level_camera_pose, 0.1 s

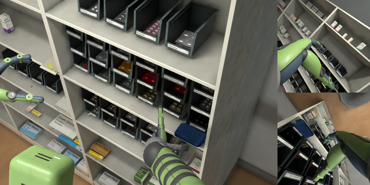R 32 939 718, 3 10 99, -9 99 -10, 118, tips 15 -28 141, 23 110 144, 6 110 144. L -304 622 631, 90 12 42, 39 21 -90, 118, tips 15 27 141, 23 -110 144, 6 -110 144. Camera 1086, -3 74 68, 100 4 0
R508735430503510599491599490118t500500500i500500500m500500500 L424656408590512542539521410118t500500500i500500500m500500500

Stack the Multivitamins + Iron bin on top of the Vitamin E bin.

done
